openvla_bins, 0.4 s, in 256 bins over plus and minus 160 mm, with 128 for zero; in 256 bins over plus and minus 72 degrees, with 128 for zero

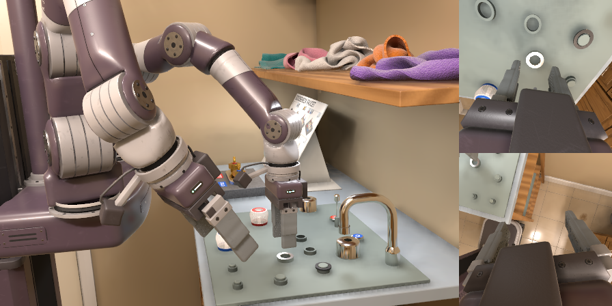R -8 111 614, 52 73 45, 53 14 -84, 94. L 111 168 921, 5 98 21, 20 19 -96, 49. Base. Camera 423, -6 -98 -21

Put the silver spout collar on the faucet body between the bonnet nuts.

128 128 128 128 128 128 255 130 150 134 128 129 128 133 128 128 128
